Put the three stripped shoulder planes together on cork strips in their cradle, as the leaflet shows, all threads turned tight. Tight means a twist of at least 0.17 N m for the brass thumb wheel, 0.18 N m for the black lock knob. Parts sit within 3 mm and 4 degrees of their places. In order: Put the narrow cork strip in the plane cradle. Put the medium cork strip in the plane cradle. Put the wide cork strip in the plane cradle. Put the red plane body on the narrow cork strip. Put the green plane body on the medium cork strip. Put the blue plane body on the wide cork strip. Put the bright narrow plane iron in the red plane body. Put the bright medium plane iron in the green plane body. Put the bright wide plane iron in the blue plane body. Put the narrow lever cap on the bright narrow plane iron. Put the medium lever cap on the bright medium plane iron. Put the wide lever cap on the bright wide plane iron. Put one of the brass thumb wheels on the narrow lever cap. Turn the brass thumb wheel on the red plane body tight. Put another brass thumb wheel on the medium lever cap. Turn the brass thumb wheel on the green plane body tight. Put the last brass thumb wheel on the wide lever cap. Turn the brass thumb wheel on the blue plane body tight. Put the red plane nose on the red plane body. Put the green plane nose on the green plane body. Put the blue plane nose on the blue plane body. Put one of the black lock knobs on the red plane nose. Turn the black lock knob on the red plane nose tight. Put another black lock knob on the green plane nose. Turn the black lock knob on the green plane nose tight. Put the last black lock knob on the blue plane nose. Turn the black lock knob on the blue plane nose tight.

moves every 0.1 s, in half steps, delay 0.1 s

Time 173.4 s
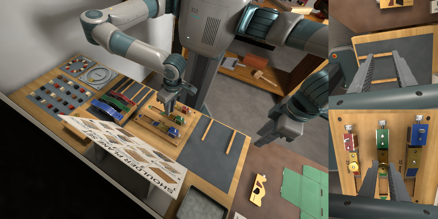C555 R511648349500600500435500424021e439571394 L591624304500600500447500415040e672559330

R500514503
R500508503
R501504502
hold
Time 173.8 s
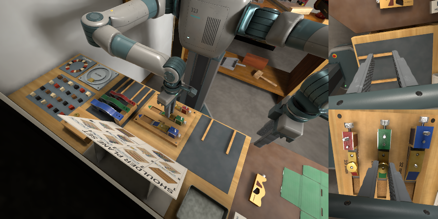C555 R511651349500600500438500421021e440573394 L591624304500600500447500415040e672559330

R500502503
R500502503
R500504503
hold
